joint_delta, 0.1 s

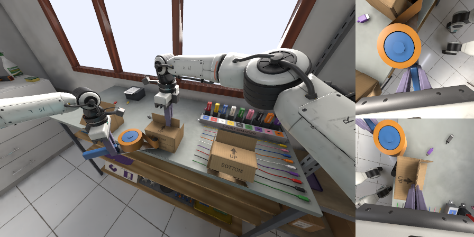R joints 107 -3 -117 43 -58 84 -20, 587 -21 121, 1 0 -100, 88 -48 0, 2. L joints 99 40 -108 86 -81 79 -32, 519 233 42, -1 -1 -100, -97 -23 1, 22. Torso joints 317. Base. Head -7 38. Camera 156 -10 479, 79 -9 -61, -12 -99 0

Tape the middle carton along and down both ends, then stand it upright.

R494500499502500496495498 L489467507429503499383478 B500500500
